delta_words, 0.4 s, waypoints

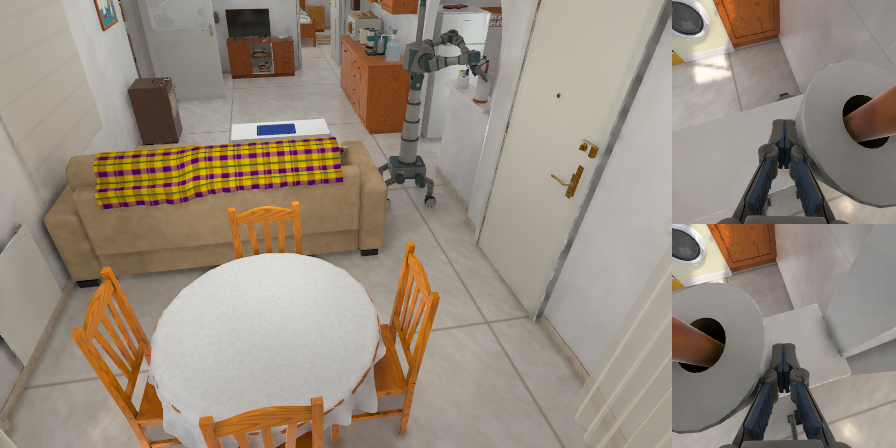R 1231 998 3437, 71 71 -6, -9 0 -100, 0. L 1245 996 3551, 70 70 -11, -16 1 -99, 0. Base. Camera 2190, 0 58 82, 100 0 0

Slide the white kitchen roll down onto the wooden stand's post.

R left 1 down 6 away 5 tipaway 1 ccw 1 tipleft 1 L left 3 down 5 near 5 cw 1 open 1 B500501500
